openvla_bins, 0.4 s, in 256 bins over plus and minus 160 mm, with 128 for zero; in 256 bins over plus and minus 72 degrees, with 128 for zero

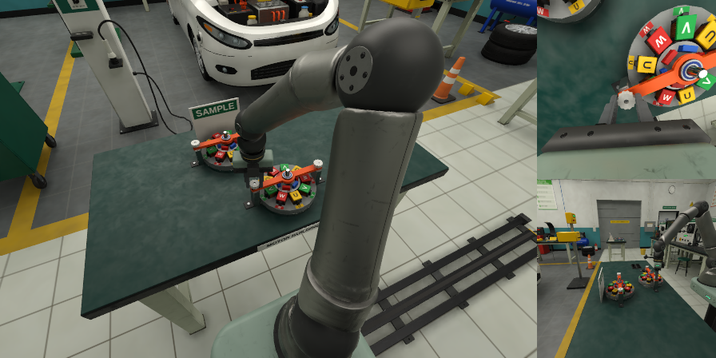R -44 13 737, -1 66 75, 100 -4 4, 30. Camera 670, 0 -66 -76

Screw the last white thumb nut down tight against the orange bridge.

128 128 128 128 153 156 2
